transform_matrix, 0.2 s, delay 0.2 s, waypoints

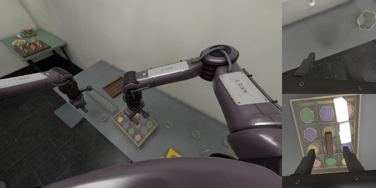R 409 -18 1008, 1 0 -100, -62 79 0, 58. L 545 312 969, 0 -1 -100, -95 -31 0, 58. Base. Head -9 52. Camera 133 -10 1573, 61 -10 -79, -15 -99 0
right matrix: -0.788 -0.615 0.009 0.409 -0.615 0.788 0.002 -0.018 -0.008 -0.004 -1.000 1.008; gripper: 0.058
left matrix: 0.313 -0.950 -0.003 0.545 -0.950 -0.313 -0.005 0.312 0.004 0.005 -1.000 0.969; gripper: 0.058
base: 0.000 0.000 0.000
head: -0.153 0.901

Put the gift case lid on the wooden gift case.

right matrix: -0.788 -0.616 0.000 0.383 -0.616 0.788 0.001 -0.034 -0.001 0.000 -1.000 1.042
left matrix: 0.312 -0.950 0.007 0.545 -0.950 -0.312 0.003 0.311 -0.001 -0.007 -1.000 0.969
base: 0.000 0.000 -0.001
head: -0.151 0.900
